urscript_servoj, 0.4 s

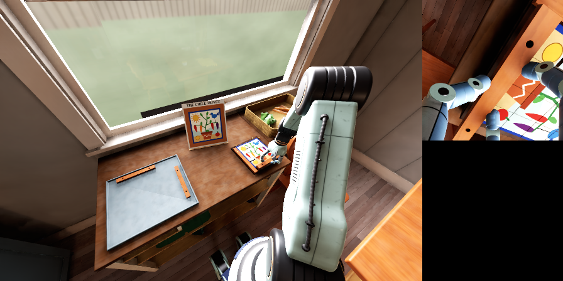R joints 47 34 106 13 35 -59, 304 -358 58, 0 1 -100, 100 3 0, 50, tips 0 -12 147, 38 22 147, -37 22 147. Torso joints 248. Base. Camera 45 172 717, 61 -33 -72, -48 -88 0
servoj([0.8283, 0.5879, 1.8525, 0.2193, 0.6157, -1.0319])
rq_move(166)
set_thumb([0.000, -0.012, 0.147])
set_index([0.038, 0.022, 0.147])
set_middle([-0.037, 0.022, 0.147])
set_torso([0.248])
set_base([0.000, 0.000, 0.0000])

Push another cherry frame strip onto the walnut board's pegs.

servoj([0.8213, 0.5943, 1.8487, 0.1976, 0.6162, -1.0146])
rq_move(192)
set_thumb([0.000, -0.004, 0.144])
set_index([0.036, 0.016, 0.147])
set_middle([-0.035, 0.016, 0.146])
